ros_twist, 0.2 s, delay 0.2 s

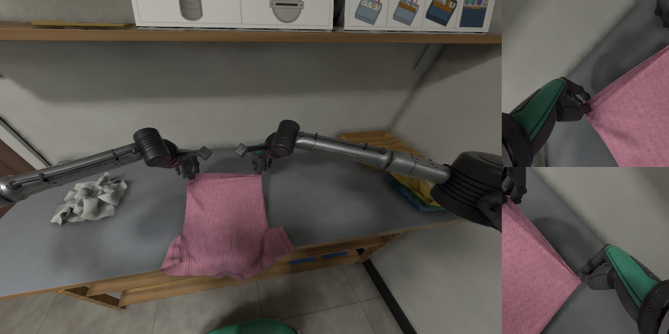R 560 -110 877, -1 0 -100, 98 19 -1, 0, tips 12 44 124, 22 46 124, 5 54 126, -13 47 122, -28 48 109. L 563 114 875, 0 1 -100, -99 15 0, 0, tips 16 -51 122, 25 -60 126, 3 -50 124, -12 -51 122, -28 -52 109. Base. Head -9 34. Camera 154 -13 1281, 72 -12 -68, -15 -99 2

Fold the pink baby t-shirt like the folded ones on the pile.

right_twist: {linear: {x: 0.000, y: 0.000, z: 0.000}, angular: {x: 0.00, y: 0.00, z: 0.00}}
right_gripper: {position: 0.000}
right_thumb: {thumb_x: 0.000, thumb_y: 0.000, thumb_z: 0.000}
right_index: {index_x: 0.000, index_y: 0.000, index_z: 0.000}
right_middle: {middle_x: 0.000, middle_y: 0.000, middle_z: 0.000}
right_ring: {ring_x: 0.000, ring_y: 0.000, ring_z: 0.000}
right_little: {little_x: 0.000, little_y: 0.000, little_z: 0.000}
left_twist: {linear: {x: 0.000, y: 0.000, z: 0.000}, angular: {x: 0.00, y: 0.00, z: 0.00}}
left_gripper: {position: 0.000}
left_thumb: {thumb_x: 0.000, thumb_y: 0.000, thumb_z: 0.000}
left_index: {index_x: 0.000, index_y: 0.000, index_z: 0.000}
left_middle: {middle_x: 0.000, middle_y: 0.000, middle_z: 0.000}
left_ring: {ring_x: 0.000, ring_y: 0.000, ring_z: 0.000}
left_little: {little_x: 0.000, little_y: 0.000, little_z: 0.000}
cmd_vel: {linear: {x: 0.003, y: 0.000}, angular: {z: 0.00}}
head: {pan: 0.00, tilt: 0.00}
